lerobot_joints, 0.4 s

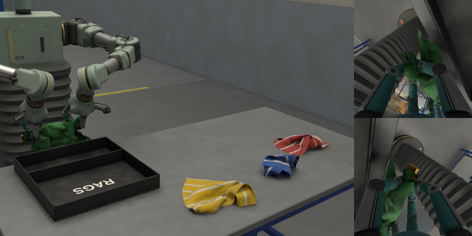R joints 91 14 -105 72 -102 120 12, 458 -80 99, -52 -7 -85, -85 -2 53, 10, tips 0 -22 145, 0 2 144, -14 4 144. L joints 88 20 -99 76 -100 116 19, 452 83 99, -53 -7 -85, 85 2 -53, 3, tips 0 11 147, 1 -4 146, -12 -7 142. Torso joints 394. Base. Camera 1875 -304 655, -82 47 -34, 48 87 4
{"right_j1.pos": 91.0, "right_j2.pos": 13.7, "right_j3.pos": -105.1, "right_j4.pos": 71.5, "right_j5.pos": -101.5, "right_j6.pos": 120.1, "right_j7.pos": 12.3, "right_grip.pos": 7, "right_thumb_x.pos": 0.0, "right_thumb_y.pos": -22.5, "right_thumb_z.pos": 144.6, "right_index_x.pos": -0.3, "right_index_y.pos": 1.9, "right_index_z.pos": 143.9, "right_middle_x.pos": -14.5, "right_middle_y.pos": 4.2, "right_middle_z.pos": 144.2, "left_j1.pos": 87.8, "left_j2.pos": 19.6, "left_j3.pos": -98.9, "left_j4.pos": 75.9, "left_j5.pos": -100.0, "left_j6.pos": 116.3, "left_j7.pos": 18.8, "left_grip.pos": 2, "left_thumb_x.pos": 0.0, "left_thumb_y.pos": 10.6, "left_thumb_z.pos": 146.9, "left_index_x.pos": 0.5, "left_index_y.pos": -4.1, "left_index_z.pos": 146.4, "left_middle_x.pos": -11.5, "left_middle_y.pos": -6.8, "left_middle_z.pos": 141.6, "t1.pos": 394.4, "forward.pos": 0.0, "left.pos": 0.0, "turn_left.pos": 0.0}

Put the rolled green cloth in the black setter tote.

{"right_j1.pos": 91.5, "right_j2.pos": 11.3, "right_j3.pos": -106.8, "right_j4.pos": 65.3, "right_j5.pos": -101.4, "right_j6.pos": 121.7, "right_j7.pos": 7.5, "right_grip.pos": 9, "right_thumb_x.pos": 0.0, "right_thumb_y.pos": -1.7, "right_thumb_z.pos": 134.3, "right_index_x.pos": -24.9, "right_index_y.pos": -14.6, "right_index_z.pos": 120.0, "right_middle_x.pos": 12.7, "right_middle_y.pos": -7.2, "right_middle_z.pos": 125.2, "left_j1.pos": 88.6, "left_j2.pos": 17.8, "left_j3.pos": -100.5, "left_j4.pos": 70.4, "left_j5.pos": -99.9, "left_j6.pos": 118.0, "left_j7.pos": 14.0, "left_grip.pos": 16, "left_thumb_x.pos": 0.0, "left_thumb_y.pos": -15.6, "left_thumb_z.pos": 129.2, "left_index_x.pos": -27.9, "left_index_y.pos": 15.7, "left_index_z.pos": 118.1, "left_middle_x.pos": 8.9, "left_middle_y.pos": 5.1, "left_middle_z.pos": 127.4, "t1.pos": 394.6, "forward.pos": 0.0, "left.pos": 0.0, "turn_left.pos": 0.0}
